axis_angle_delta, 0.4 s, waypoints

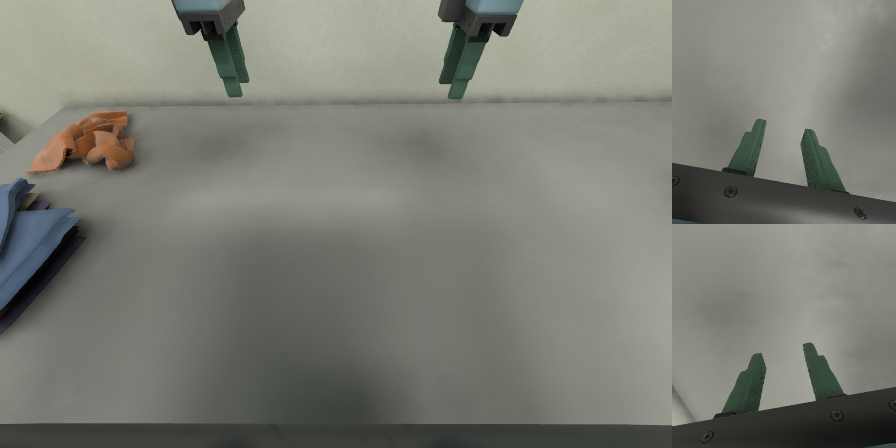R 641 -179 203, 0 0 -100, -100 -1 0, 41. L 641 153 205, 1 -1 -100, -100 -1 -1, 39. Base. Head 0 52. Camera 228 0 372, 62 0 -78, 0 -100 0

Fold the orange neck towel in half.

right position: 0.0 0.0 0.0
left position: 0.0 0.0 0.0
base: 1.2 6.2 -0.1
